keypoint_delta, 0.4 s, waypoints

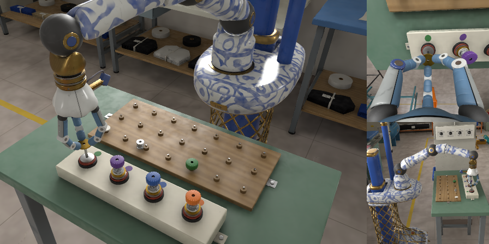R -215 511 582, -1 100 1, 46 1 -89, 18, tips 0 -15 146, 16 9 146, -16 9 146. Base. Camera 1498, 1 62 79, 100 -2 0

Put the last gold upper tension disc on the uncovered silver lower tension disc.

R500524500506501487493500513t500513493i484491490m516490490 B500500500
